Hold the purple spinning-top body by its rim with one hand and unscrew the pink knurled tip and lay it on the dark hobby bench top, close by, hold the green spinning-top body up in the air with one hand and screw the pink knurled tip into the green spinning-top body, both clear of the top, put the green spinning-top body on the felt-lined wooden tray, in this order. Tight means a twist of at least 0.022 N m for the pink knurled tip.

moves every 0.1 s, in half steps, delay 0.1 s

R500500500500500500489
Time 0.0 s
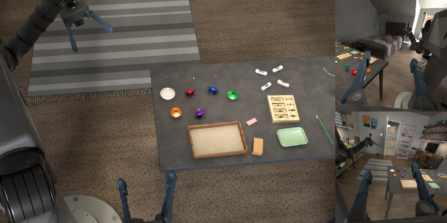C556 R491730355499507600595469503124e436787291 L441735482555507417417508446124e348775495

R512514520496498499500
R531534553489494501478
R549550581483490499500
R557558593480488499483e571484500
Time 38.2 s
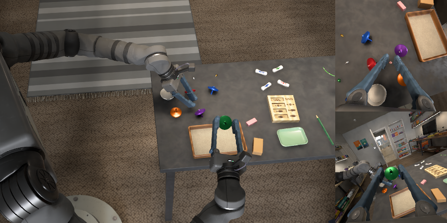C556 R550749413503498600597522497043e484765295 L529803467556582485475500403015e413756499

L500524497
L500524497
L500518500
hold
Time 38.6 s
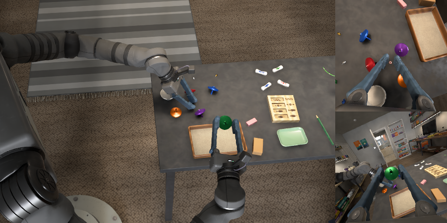C556 R550749413503498600597522497043e484765295 L530806467556582485475500403015e413757498

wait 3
L500502500500500500492
L500502500500500500492
L500502500500500500492
hold
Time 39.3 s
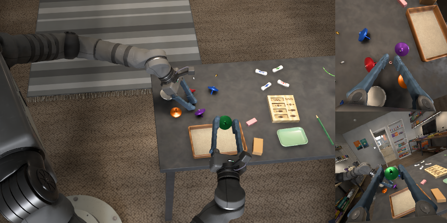C556 R550749413503498600597522497043e484765295 L530807467556582485475500403015e413758498

L501500498500500500491
hold
L500500500
L500500500
R491492508507498501500 L500480500498502499500
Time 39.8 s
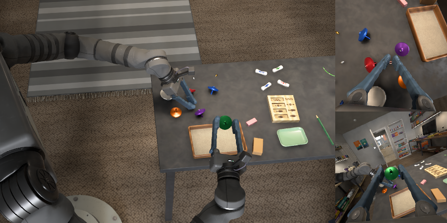C556 R550749413503498600597522497043e484765295 L530808467556582486475500403006e413758498

R475480520519492503500 L497446500497504497500
R460470532530486505500 L494422500494510492500
R455464538536484504500 L487424500490518487500
R454464539537484505500 L484436500487526481500e461502524
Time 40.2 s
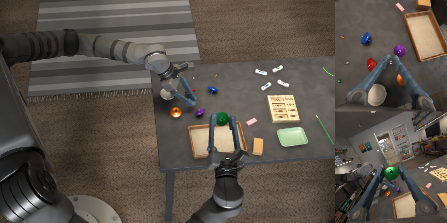C556 R546746415499489599597524503043e483769299 L529800467557580483473499404006e412755500

R452464538537486505500 L482446500484530479500
R453462536540486505500 L482450500481532476500
R453462536540484505500 L480454502480534475500
R453462536539484504500 L479454500481534473500
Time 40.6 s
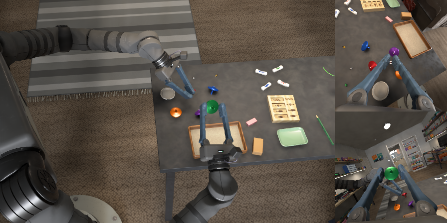C556 R538740422491467594595524517043e479777311 L526790467562571467457495410006e405756505

R453462536537484505500 L479454500481532473500
R453464536537484505500 L479452500482532474500
R453464536537484505500 L477452502482532474500
R453464536539484504500 L479452500480532475500
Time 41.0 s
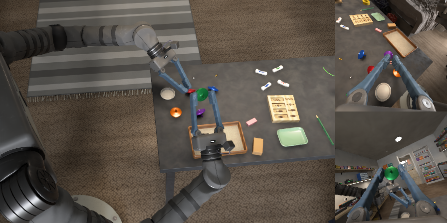C556 R530734428484446583592521532043e475782325 L522782467563556447439494421006e399757507

R453464536539484504500 L479452497478530476500
R461470530531486503500 L481450494475526476500
R477482517519492503500 L482448493475522476500
R490492505 L485446490471518478500
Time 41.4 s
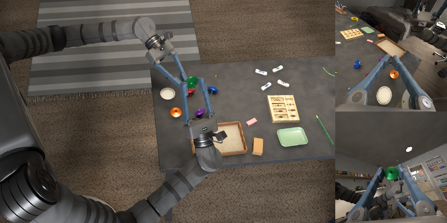C556 R522728435478428566588515545043e471785339 L519773466559540430425495434006e397758507

L488444487469514481500
L489444485465508483500
L491442482463504485500
L494442479460502485500
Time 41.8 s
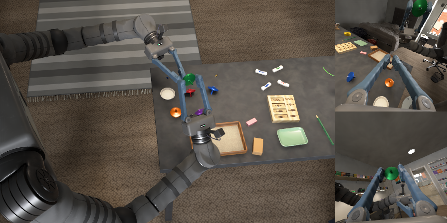C556 R521727436478426564588514546043e471785341 L516763464556519419419493442006e398761504

L495440478458500488500
L497438479455498488500
L496438480455498488500
L494440479455498488500
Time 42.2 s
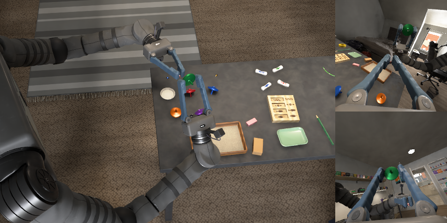C556 R521727435478426564588514546043e471785341 L515753461556494417418486445006e398768498

L494440479457496489500
L495438478457496489500
L497438479457498489500e506546429
L496438480455498488500
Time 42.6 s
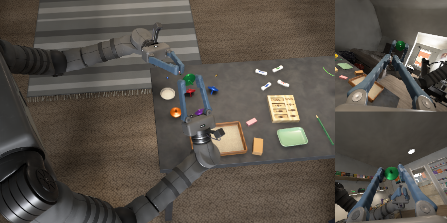C556 R521727435478426564588514546043e471785341 L514740457556466425417476449006e397778486

L496440480455498488500
L497442479457496489500
L502448476461496490500
L510458464471498494500
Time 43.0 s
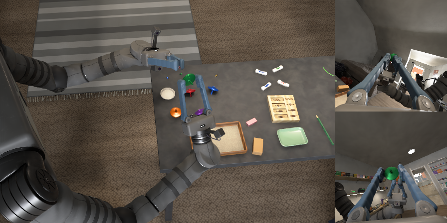C556 R521727435478426564588514546043e471785341 L514731454555447435416469455006e399783476

L521472450483500496500
L523482451491500498500
L516492469
hold
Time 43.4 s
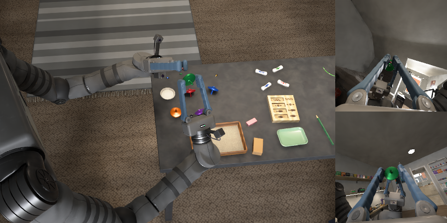C556 R521727435478426564588514546043e471785341 L516725446553436444416466458006e402786465

hold
hold
L502504494
L503508487
L506510481
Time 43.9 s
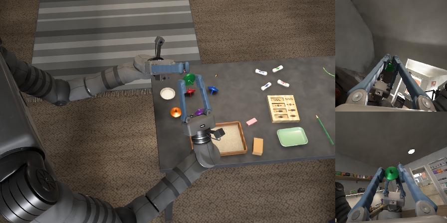C556 R521727435478426564588514546043e471785341 L517725444553436444416466458006e403786464

L506510481
L506506484
L506504487
L506500490
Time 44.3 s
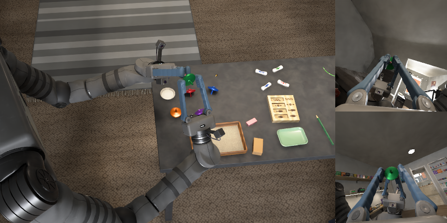C556 R521727435478426564588514546043e471785341 L518727441553436444416466458006e403786462

R500500500499500502500 L505500491501500498500
R502500501491502513500 L502498494505498491500
R500500503485504527500 L501498496509498484500
R500500503479506537500 L500498494512496479500
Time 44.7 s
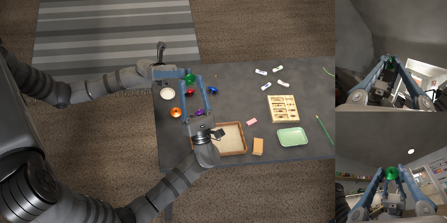C556 R521727435480427565587516546043e470785340 L519727440552436444415468458006e405786461

R500500503478506539500e447528460 L500498494514496478500
R500502503478504542500e455520457 L500500494514496475500
R500500503479504540500 L500500494514496475500
R500502503478504542500 L500500494514496475500
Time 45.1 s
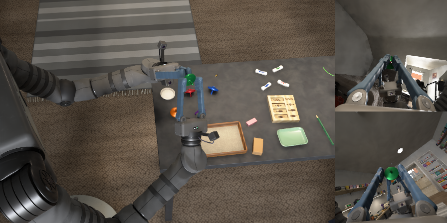C556 R521727436501435576581545538043e460791331 L519727440543434439412485454006e410782463

R500500503478504539500 L500498494515496476500
R499500504476504540500 L500500494515496476500
R499500504476504540500 L501500496514496475500
R497500503479504540500 L500500494512496476500
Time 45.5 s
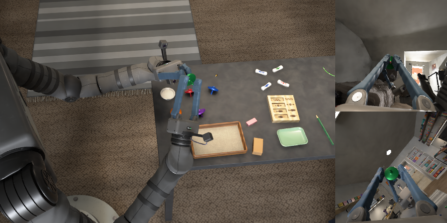C556 R522727436518448583568568527044e463788318 L518727440534433434412503452006e416778466

R497500503479504540500 L500500494512496476500
R497500503479504540500 L498500496515494476500
R497502500479502537500 L500502497514494478500
R498502499484500525500 L499504502510496485500
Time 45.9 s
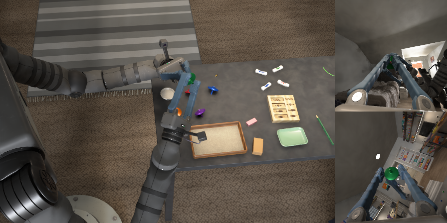C556 R522727436531463587552584517044e475777305 L518726440526433430415518451006e419775467

R498502499491500513500 L496504507
hold
R498500499
hold
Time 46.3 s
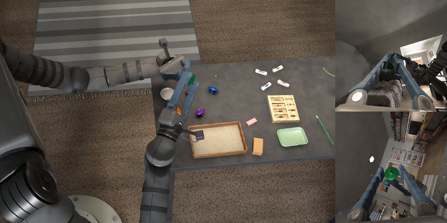C556 R522727437536473589542590510043e486766299 L517727440523435428417525451006e421773469

hold
L500502503
L503500500500500500510
L503500500500500500509
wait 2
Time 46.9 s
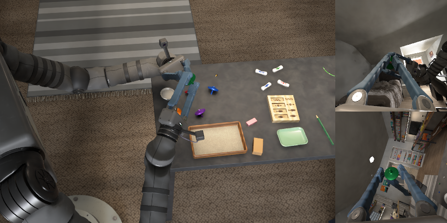C556 R522727436536473589542590510043e485766298 L517727440523435428417525451009e421773469

hold
hold
hold
L495502506
R500500500500498497500 L491504513502500501500
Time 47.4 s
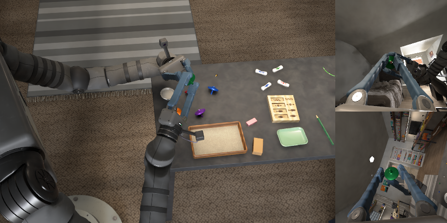C556 R522727436536473589542590510043e485766298 L517727440523435428417525451015e421773469

R503504500496494489500 L497510510506496508500
R504508498493488478500 L506516502511492518500
R508512496490484468500 L511522493516490524500
R508514496489484464500 L513524490516490527500
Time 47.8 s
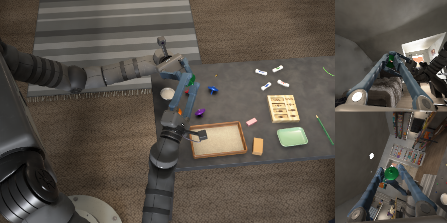C556 R522728436529472592549586510043e486765297 L517729441529440426417522449015e418774471

R508518496489484464500 L512526489516490527500
R507516495487484466500 L512526489516490527500
R507516495487482466500 L511526491516490527500
R505516497487482466500 L511526493516490527500
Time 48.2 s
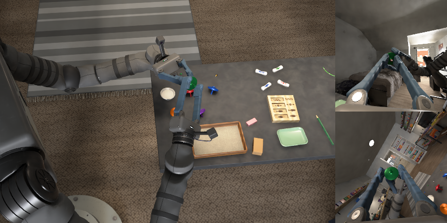C556 R524731435512475596568573510043e486765297 L520734439544455422417513446015e410777475

R507516498487482466500 L511526493516490527500
R507516498489484464500 L508528494518490528500
R505514497489484464500 L508528494518490528500
R505514497487484466500 L508528494519490527500
